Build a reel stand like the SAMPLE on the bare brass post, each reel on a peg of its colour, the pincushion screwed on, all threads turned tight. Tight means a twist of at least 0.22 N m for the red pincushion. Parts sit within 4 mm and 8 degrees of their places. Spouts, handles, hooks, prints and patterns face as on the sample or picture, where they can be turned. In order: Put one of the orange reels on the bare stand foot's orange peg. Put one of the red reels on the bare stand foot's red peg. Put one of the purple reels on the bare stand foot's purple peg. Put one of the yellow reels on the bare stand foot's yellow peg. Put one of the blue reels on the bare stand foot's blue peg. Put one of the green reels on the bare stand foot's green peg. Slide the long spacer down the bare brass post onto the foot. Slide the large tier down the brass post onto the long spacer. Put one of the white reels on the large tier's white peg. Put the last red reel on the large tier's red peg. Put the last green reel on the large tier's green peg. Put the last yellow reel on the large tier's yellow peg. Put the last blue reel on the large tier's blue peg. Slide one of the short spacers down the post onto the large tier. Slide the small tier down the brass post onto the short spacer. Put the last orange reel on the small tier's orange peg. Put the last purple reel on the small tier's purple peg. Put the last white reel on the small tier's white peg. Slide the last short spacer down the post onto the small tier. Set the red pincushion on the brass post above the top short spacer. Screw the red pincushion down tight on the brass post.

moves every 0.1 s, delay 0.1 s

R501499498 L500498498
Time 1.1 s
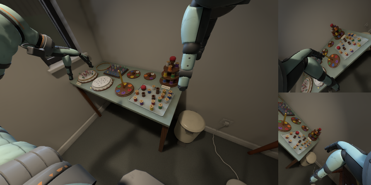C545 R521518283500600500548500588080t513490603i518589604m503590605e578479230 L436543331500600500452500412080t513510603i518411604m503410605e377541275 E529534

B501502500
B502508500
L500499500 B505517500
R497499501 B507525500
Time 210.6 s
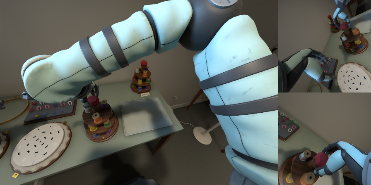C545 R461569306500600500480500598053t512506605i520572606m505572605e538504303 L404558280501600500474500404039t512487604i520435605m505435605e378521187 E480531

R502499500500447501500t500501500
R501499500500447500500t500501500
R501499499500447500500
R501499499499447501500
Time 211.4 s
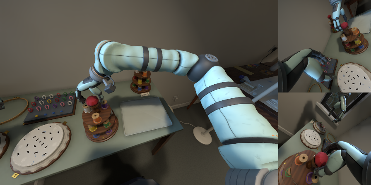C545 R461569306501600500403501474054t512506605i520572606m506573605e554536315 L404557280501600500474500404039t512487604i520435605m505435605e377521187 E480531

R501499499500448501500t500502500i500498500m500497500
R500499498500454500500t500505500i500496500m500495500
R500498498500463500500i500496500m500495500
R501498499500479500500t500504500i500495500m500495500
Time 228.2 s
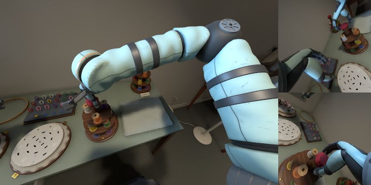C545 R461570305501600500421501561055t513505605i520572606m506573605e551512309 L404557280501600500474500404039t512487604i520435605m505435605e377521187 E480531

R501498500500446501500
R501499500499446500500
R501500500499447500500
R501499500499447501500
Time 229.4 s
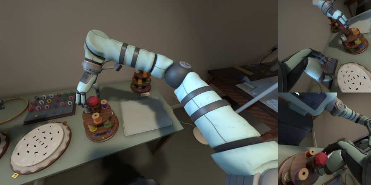C545 R461570305499600500456499410043t513510605i520566606m506566606e539538313 L404557280501600500474500404039t512487604i520435605m505435605e378521187 E480531

R502499500500514500500t501513498i499493499m500493498
R502498499500526500500t502521496i499488499m499488497
R502498500500537500500t502522495i499488498m499488497
R502499500500545500500t502523495i499486498m500486497
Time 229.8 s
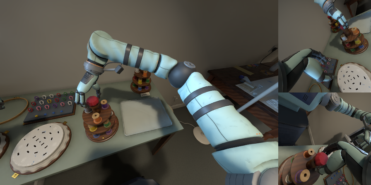C546 R462570305500600500438500421040t512512605i520566605m505566605e545538314 L404558280501600500474500404039t512487604i520435605m505435605e378521187 E480531

R502498499500548500500e529478500
R501498499500549500500
R501498500500549501500t503523495
R502498499500548501500
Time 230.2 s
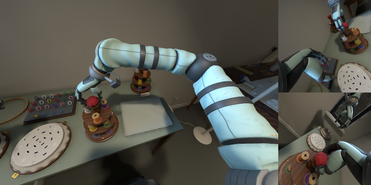C545 R461570306501600500401501490040t512512605i521565605m506565605e558525313 L404557280501600500474500404039t512487604i520435605m505435605e377521187 E480531

R502499499500548500500
R502499499500548500500
R501498498500549500500
R501498498500549500500
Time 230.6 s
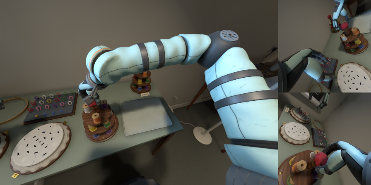C545 R461570306500600500414500551040t512512605i521565605m506565605e554513309 L404558280501600500474500404039t512487604i520435605m505435605e377521187 E480531

R501498499500548500500
R501498499501548499500t505524495
R501498499501549499500
R501498499501548500500
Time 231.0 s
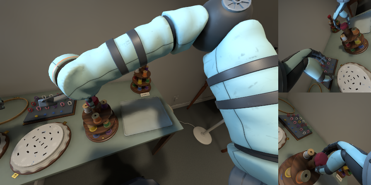C545 R461570306500600499479500598040t512512605i521564605m506565605e533497295 L404557280501600500474500404039t512487604i520435605m505435605e377521187 E480531

R501498498500542500500
R500498499500533500500t503518497i499491499m499491498
R500498499500518500500t501506499i499497499m500497499
Rt500499500i500501500m500501500
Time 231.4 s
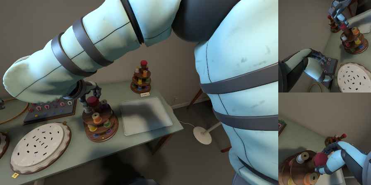C545 R462570306500600500535500594040t512512605i520565605m505565606e521493285 L404558280501600500474500404039t512487604i520435605m505435605e377521187 E480531

R501498499500497500500i500501500
R501499499500491500500t501498500i500501500m500501500
R501499499500481500500t501498500i500502500m500502500
R501498499500470500500t500495500i500505500m500506500
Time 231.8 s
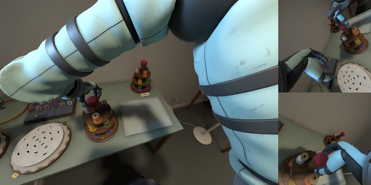C545 R462570306500600500530500595044t513509605i520567605m506567606e522493286 L404557280501600500474500404039t512487604i520435605m505435605e377521187 E480531

R502499499500458500500t500496500i500506500m500507500
R502499499500450500500t500498500i500504500
R502499500500448501500m500501500
R501499500500447501500
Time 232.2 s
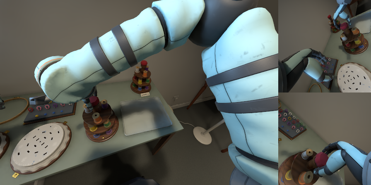C545 R461570305501600500461500592054t513506605i520572605m506574606e542502302 L404557280501600500474500404039t512487604i520435605m505435605e377521187 E480531

R501499500500446500500
R501499500499447500500
R501499500499447501500
R501498500499446501500
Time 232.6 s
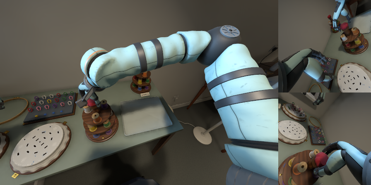C545 R461570305501600500410501544054t513506605i520573605m506573606e554515310 L404557280501600500474500404039t512487604i520435605m505435605e377521187 E480531

R501499500499447501500
R501499500499447501500
R501499499500446500500
R501499498500447500500t500502500i500497500m500497500
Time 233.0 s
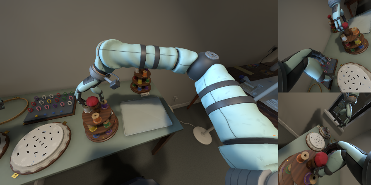C546 R461570306501600500410501456054t513506605i520573605m506573606e552534315 L404557280501600500474500404039t512487604i520435605m505435605e377521187 E480531

R501499498500454501500t500504500i500495500m500495500
R501498499500464501500t500504500m500495500
R501499499500480500500t500504500i500495500m500495500
Rt500504500i500495500m500494500
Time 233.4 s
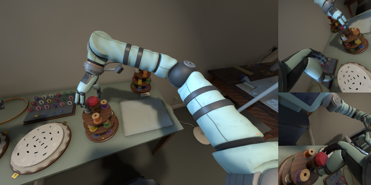C545 R461570306499600499453499412046t513509605i520568605m506568606e540538313 L404558280501600500474500404039t512487604i520435605m505435605e378521187 E480531

Rt500504500i500495500m500494500
Ri499498500m500498499
R502498500501502500500t501512499i499494499m500494498
R502498500501513499500t501521496i499490498m499490497
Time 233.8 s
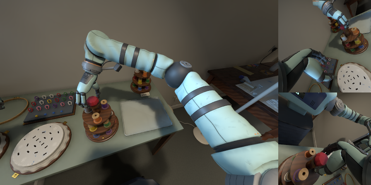C545 R461570306499600500455499411042t513511605i520566606m506566606e540538313 L404557280501600500474500404039t512487604i520435605m505435605e378521187 E480531

R502498500500526499500t502523495i499488498m499488497
R502498500500538500500t502524494i499487497m500486496
R502498500500545501500t502523495i498486498m500486496e533486503
R502498499500548501500
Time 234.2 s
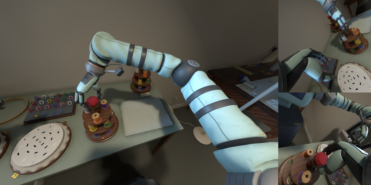C546 R461570306501600500426501432039t513513604i521565605m505565605e548537314 L404557280501600500474500404039t512487604i520435605m505435605e378521187 E480531

R502498499500549500500
R501498499500548500500
R501498499500548501500
R502498499500548501500
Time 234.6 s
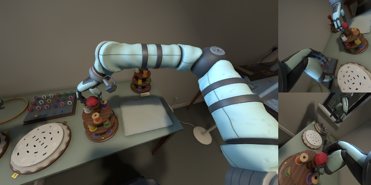C546 R461570306501600500400501499039t512512605i520565606m505565605e557523313 L404557280501600500474500404039t512487604i520435605m505435605e377521187 E480531

R502498499500548500500
R501498499500549500500
R501498499500549500500
R501498499501549500500
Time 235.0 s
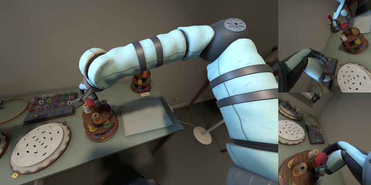C546 R461570306500600499431501573039t512512605i520565606m505565605e546504304 L404557280501600500474500404039t512487604i520435605m505435605e377521187 E480531

R501498499501549499500
R501498499500548499500
R501498499500547500500
R501498499501542500500
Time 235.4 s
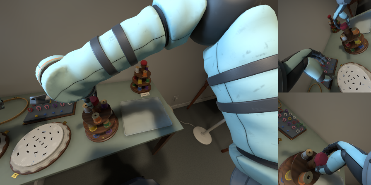C545 R461570306500600499489501599039t512512605i520564606m505565605e532495294 L404557280501600500474500404039t512487604i520435605m505435605e377521187 E480531

R501498499501533499500t503518497i499490499m500490498
R501498499500518500500t501506499i500497499m500497499
R501498499500505500500t500499500i500501500m500501500
R501498499500497500500i500501500m500501500
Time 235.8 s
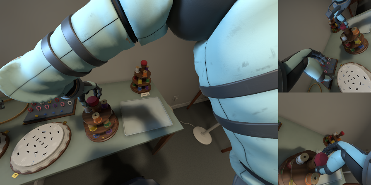C545 R462570306500600500536500593040t511512605i520565606m505565606e521492284 L404557280501600500474500404039t512487604i520435605m505435605e378521187 E480531

R501498499500493500500t501499500i500502500m500501500
R501499499500491500500t501498500i500502500m500502500
R501499499500489500500t500495500i500506500m500505500
R502499499500489500500t500495500i500506500m500507500
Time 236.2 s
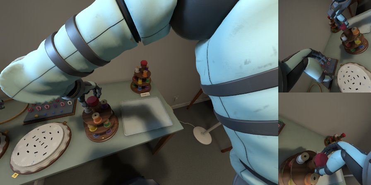C545 R461570306500600500526500597046t512509605i520568606m505568606e523493286 L404557280501600500474500404039t512487604i520435605m505435605e378521187 E480531

R502499499500489500500t501497500m500505500
R501498499500488500500m500502500
R501498499500485500500t501500500
R502499500500471500500
